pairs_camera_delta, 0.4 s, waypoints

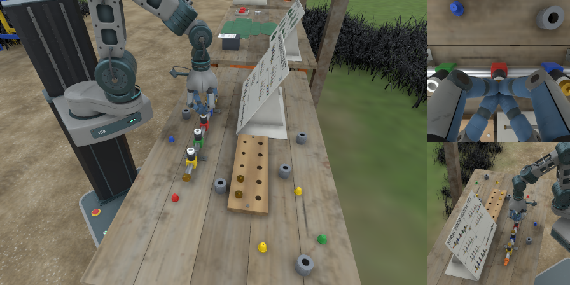R -38 -121 889, 1 76 65, 82 -38 43, 5, tips 0 -12 154, 13 0 154, 0 12 154, -11 0 154. Base. Camera 588, -2 -76 -65

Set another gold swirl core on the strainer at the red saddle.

position x=+0 y=+2 z=+1 rotation rx=+0.0 ry=-0.1 rz=+0.0 grip=+23 thumb thumb_x=+0 thumb_y=-13 thumb_z=+4 index index_x=+13 index_y=+0 index_z=+4 middle middle_x=+0 middle_y=+14 middle_z=+4 ring ring_x=-15 ring_y=+0 ring_z=+4
